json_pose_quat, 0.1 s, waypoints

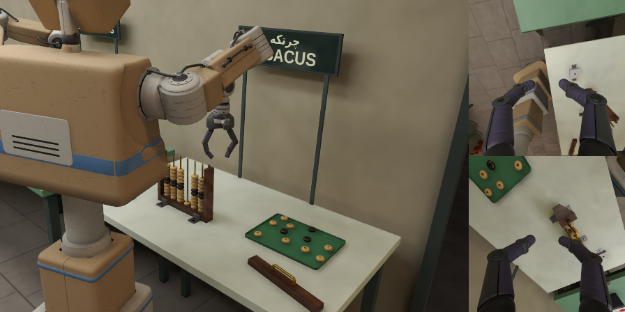R 443 -201 238, 1 0 -100, -56 83 0, 38, tips 0 -28 146, 0 27 146. L 359 329 284, 0 0 -100, 89 -45 0, 39, tips 0 28 146, 0 -28 147. Base. Camera -742 -667 712, 88 31 -35, 34 -94 4
{"right": {"position": [0.443, -0.201, 0.238], "rotation": [0.005, -0.292, 0.956, 0.001], "gripper": 0.038, "thumb": [0.000, -0.028, 0.146], "index": [0.000, 0.027, 0.146]}, "left": {"position": [0.359, 0.329, 0.284], "rotation": [0.001, 0.851, 0.525, -0.002], "gripper": 0.039, "thumb": [0.000, 0.028, 0.146], "index": [0.000, -0.028, 0.147]}, "base": [0.000, 0.000, 0.000]}

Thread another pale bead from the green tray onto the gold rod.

{"right": {"position": [0.449, -0.272, 0.199], "rotation": [0.003, -0.307, 0.952, -0.003], "gripper": 0.039, "index": [0.000, 0.028, 0.146]}, "left": {"rotation": [0.000, 0.853, 0.522, -0.001]}}
